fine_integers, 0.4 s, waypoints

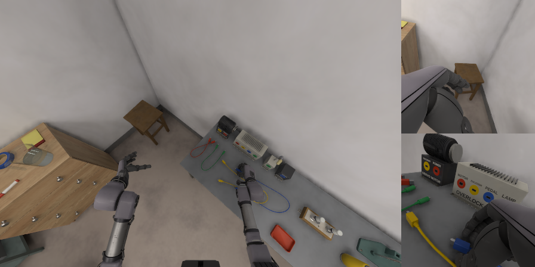R 377 -261 17, 22 28 -94, 90 -43 8, 29, tips 16 25 124, 22 68 125, 5 68 125, -11 40 66, -27 37 60. L 381 298 272, 52 -54 -67, -56 -80 21, 96, tips 15 12 123, 26 -105 124, 5 -106 125, -16 -106 122, -40 -102 103. Base. Head 0 65. Camera 221 0 938, 42 0 -91, 0 -100 0
37737,-26067,1666,-25107,-16066,-5129,2866,1590,2455,12428,2237,6824,12541,500,6817,12508,-1130,4011,6617,-2697,3727,5955,38083,29813,27175,24536,-6475,9679,9600,1503,1202,12308,2592,-10545,12443,500,-10622,12529,-1612,-10636,12167,-3973,-10204,10317,0,0,0,4,11357

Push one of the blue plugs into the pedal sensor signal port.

37529,-25961,1490,-25155,-16049,-5164,2661,1438,2753,12426,2232,6671,12542,500,6823,12536,-1133,4011,6607,-2699,3726,5964,38081,29857,27223,24540,-6479,9679,9600,1500,1195,12310,2592,-10540,12445,500,-10617,12531,-1612,-10635,12167,-3972,-10201,10319,-3,-7,-1,-9,11355
